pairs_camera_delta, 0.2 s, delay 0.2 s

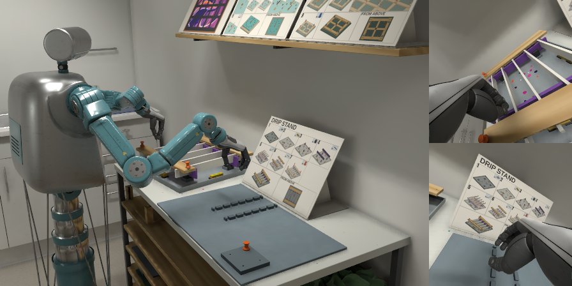R 77 86 1641, 4 89 46, 99 -10 10, 27, tips 16 26 124, 22 67 125, 4 68 125. L -253 -28 1972, 2 96 28, -66 22 -72, 0, tips 14 -43 123, 21 -50 125, 5 -49 125. Base. Camera 687, -2 -96 -28

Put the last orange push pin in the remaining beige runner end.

R: position x=+4 y=+35 z=-117 rotation rx=-1.2 ry=+6.7 rz=+3.1 grip=+1 thumb thumb_x=+0 thumb_y=+0 thumb_z=+0 index index_x=+0 index_y=+0 index_z=+0 middle middle_x=+0 middle_y=+0 middle_z=+0 | L: position x=+0 y=+0 z=+0 rotation rx=+0.1 ry=+0.0 rz=+0.0 thumb thumb_x=+2 thumb_y=-9 thumb_z=-3 index index_x=-1 index_y=+9 index_z=-4 middle middle_x=+0 middle_y=+3 middle_z=-1 | base forward=+0 left=+0 turn_left=+0.0
